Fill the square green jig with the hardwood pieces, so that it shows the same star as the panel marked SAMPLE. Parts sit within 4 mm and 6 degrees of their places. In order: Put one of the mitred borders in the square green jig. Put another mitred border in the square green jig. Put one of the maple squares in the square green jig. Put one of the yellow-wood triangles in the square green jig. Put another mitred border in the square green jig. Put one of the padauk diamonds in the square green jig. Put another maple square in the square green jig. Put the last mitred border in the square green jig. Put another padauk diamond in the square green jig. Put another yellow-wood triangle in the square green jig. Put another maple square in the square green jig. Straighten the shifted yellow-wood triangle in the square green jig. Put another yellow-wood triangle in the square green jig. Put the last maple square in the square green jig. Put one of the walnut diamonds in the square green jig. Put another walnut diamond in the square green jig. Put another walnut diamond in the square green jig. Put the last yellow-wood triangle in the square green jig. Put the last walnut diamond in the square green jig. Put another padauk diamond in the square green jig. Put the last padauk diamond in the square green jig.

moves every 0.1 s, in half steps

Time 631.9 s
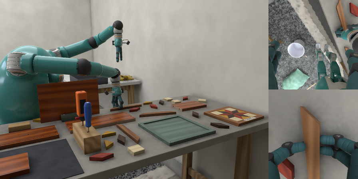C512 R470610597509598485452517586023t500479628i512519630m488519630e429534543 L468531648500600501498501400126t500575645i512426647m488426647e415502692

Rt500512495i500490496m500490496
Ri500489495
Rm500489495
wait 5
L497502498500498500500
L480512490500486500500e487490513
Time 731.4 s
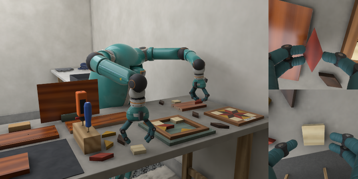C512 R504599456500600500595500531061t500461638i512539640m488538640e454525509 L602594593510599508560500420029t500524630i512478632m488478631e588524662

hold
R500504500
R500520500
R503538499
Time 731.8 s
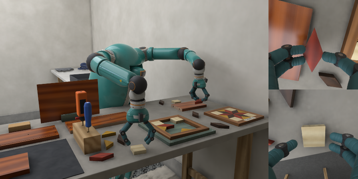C512 R504602456500600500595500531061t500461638i512539640m488538640e454525509 L602594593510599508560500420029t500524630i512478632m488478631e588524662

R503540499
R500532500
R500518500
hold
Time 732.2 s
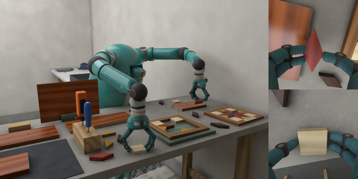C512 R504608456500600500595500531060t500461638i512539640m488538640e456529509 L602594593510599508560500420029t500524630i512478632m488478631e588524662

R500500500
hold
Rt500502498i500496494m500496494
Rt500505493i500495493m500496493
Rt500504494i500495493m500496493
Rt500503495i500495495m500496495
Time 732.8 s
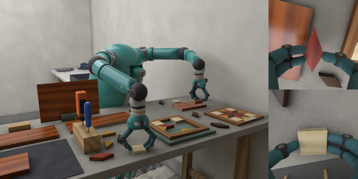C512 R504608456500600500595500531051t500465633i512534633m488534633e456529509 L602594593510599508560500420029t500524630i512478632m488478631e588524662

Ri500495497m500495497
Ri500495499m500495499
Rt500502499i500495500m500495500
Rt500503499i500495500m500495500
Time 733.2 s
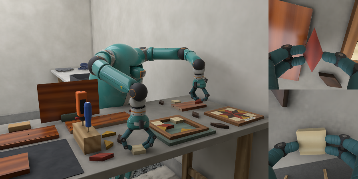C512 R504608456500600500595500531045t500466630i512528631m488528631e456529509 L602594593510599508560500420029t500524630i512478632m488478631e588524662

Rt500502501i500499499m500499499
Rt500503501i500498499m500498499
R500500500t500504499i500497499m500497499
R500488500
R503474502t500504498
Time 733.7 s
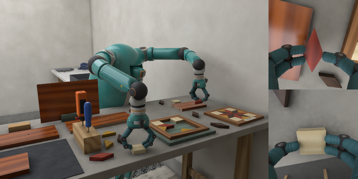C512 R504606456500600500595500531044t500467631i512528631m488528631e456529509 L602594593510599508560500420029t500524630i512478632m488478631e588524662

R514462511t500505498i500496499m500496499
R527458524500496500500e499470502
R548464544500492500500
R569474559500490500500t500507497i500495498m500495498
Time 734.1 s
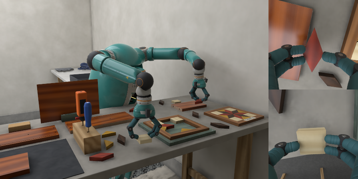C512 R512598463500600500594500534044t500467631i512528631m488528631e455523509 L602594593510599508560500420029t500524630i512478632m488478631e588524662

R580484568500488500500
R582488572500488500500
R581496571500488500500t500508497i500493498m500493498
R579504570500488500500e548502506
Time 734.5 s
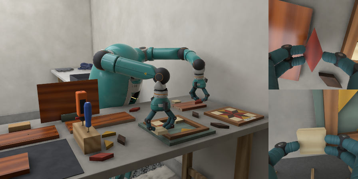C512 R530596479500600499590501543044t500467630i512528631m488528631e462523510 L602594593510599508560500420029t500524630i512478632m488478631e588524662

R572508563501490498500t500510497e545502507
R562510552501490498500t500510496i500492497m500492497
R548512544500492500500
R537506532500496500500 Lt500486493
